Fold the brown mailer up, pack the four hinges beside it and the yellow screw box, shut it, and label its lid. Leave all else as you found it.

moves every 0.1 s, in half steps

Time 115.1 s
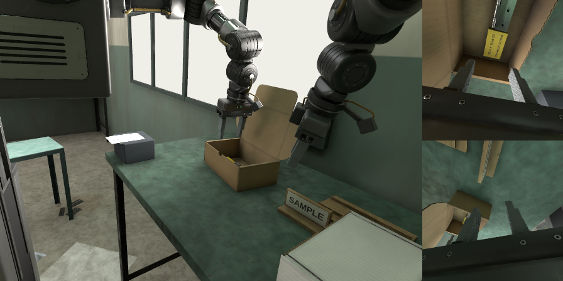C519 R552553380485594531456522413043e554463302 L523564453493599516409500458060e490461476

hold
hold
hold
R502484502500464488516 L500458502494472498460
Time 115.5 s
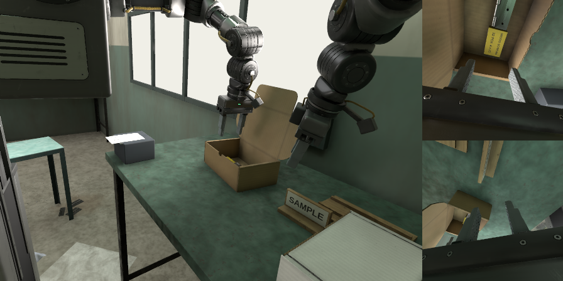C519 R552553380485594531456522413043e554463302 L523563453493598516409500457060e490461476

R506470504500428476500 L500416504486442494460
R508460508498408470500 L500394508482426492460e457440558
R510464512498406470500 L498396510482424492460e455438552
R518466524502408472500 L502394508484426492469e452442548
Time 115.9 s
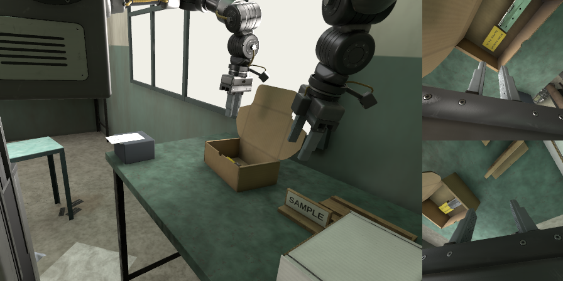C519 R553546381488597522515524404059e554454309 L523544454493600502438497422017e482450486

R526474532508408478500 L506396504482426494500e450448546
R532480546514406486500 L512400506482426494500e450446538
R537486556520406492500 L518410510482428494500e454454532
R543488566522406496500 L536430518484434494500
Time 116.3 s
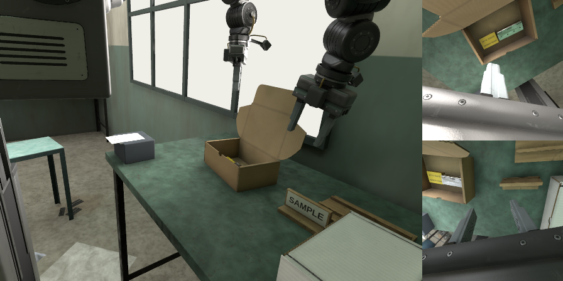C519 R559542390484596522572527436059e553449319 L525524455501599488484489402000e472439494

R545490570522404496500e493492590 L558452525486440494500
R549490574522404496500e487496608 L582474531488446496500
R549492572522406496500e481514622 L594490535490452496500
R549494570522404496500e473534636 L602496537490452494500
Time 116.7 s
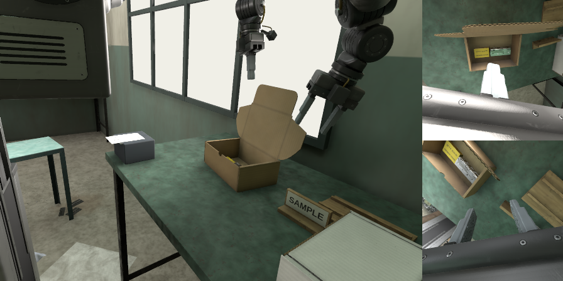C519 R569540404471593521595530498059e551450341 L540517461510598481522479405000e474440493

R545494564522412496500 L594496533490456494500
R526492542516442498500 L560498521494470496500
R510494518506476498500 L522500510
hold
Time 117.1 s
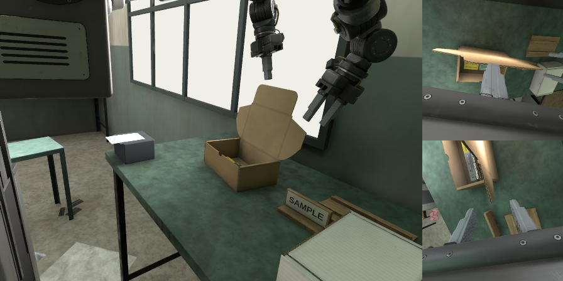C519 R575539414464592517587527541059e545455360 L553517467517596479542474413000e479443488

hold
hold
hold
hold
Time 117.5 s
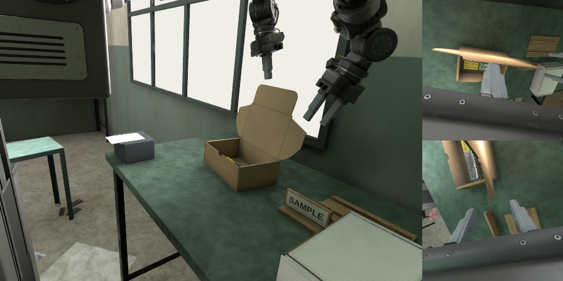C519 R575538413464592517587527541059e545455360 L553516466517596480541474413000e479443488

L500502502
L500500500
hold
hold
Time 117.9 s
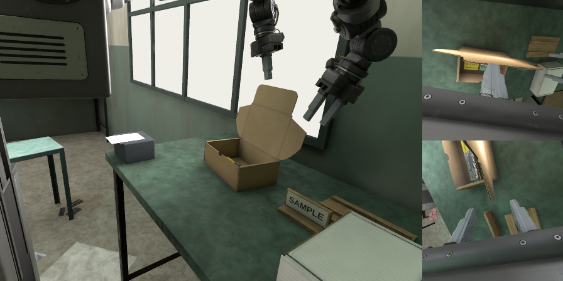C519 R575538413464592517587527541059e545455360 L553516466517596480541474413000e479444488

hold
hold
L502516502
L502530500
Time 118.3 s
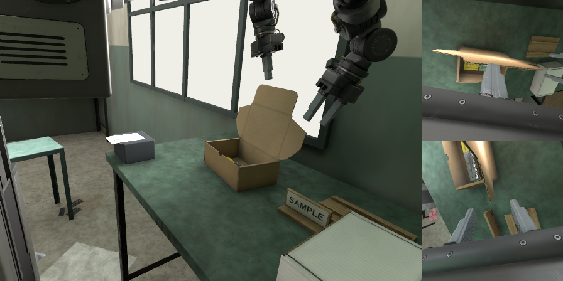C519 R575538413464592517587527541059e545455360 L553517466517596480541474412000e479444488

L498530498
L490516496
L480506492
L470506486500498500500
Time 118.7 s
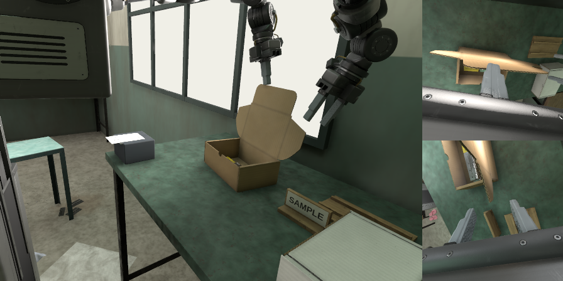C519 R575538413464592517587527541059e545455360 L552521466517596480541474412000e478446490

L464508484500498498500
L464514484
L470526488500500500500
L476538490
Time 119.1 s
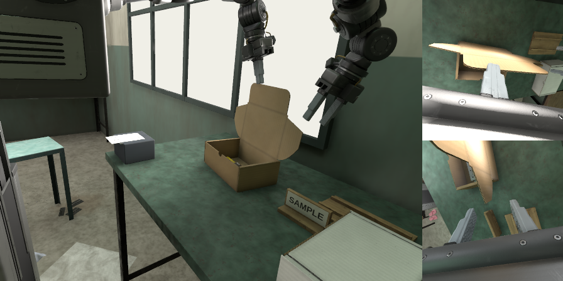C519 R574538413464592517587526541059e545455360 L545520463520596480541474413000e474446496

L472548488500500502500
R504504502 L464556484500500502500
L462552484500500500500
L462548482502498498500
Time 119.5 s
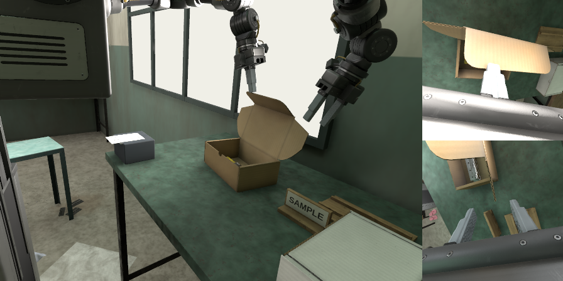C519 R575539413464592517587527541059e545455360 L539528460520596481541474413000e471451501

L464554484502498496500
L472562486502498496500
L480568490502498494500
L488566494504498494500e498538510
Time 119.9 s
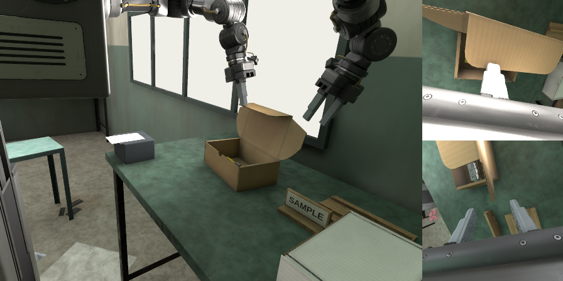C519 R574538413464592517587526541059e545455360 L533540457524596483542474413000e469458504

L492544496e498520506
L496520498502500498500
L498502500
hold
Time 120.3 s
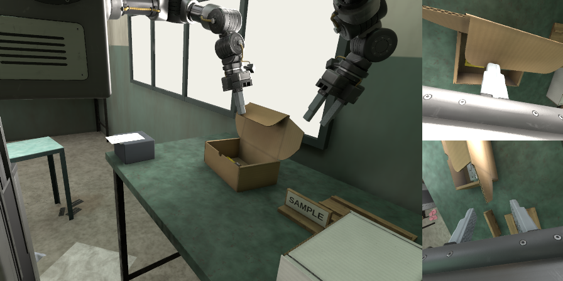C519 R575539413464592517587527541059e545455360 L532545456526595484541474413000e469461505

hold
hold
R500500500500500500484 L470474506498502504540
L442450515496508506540
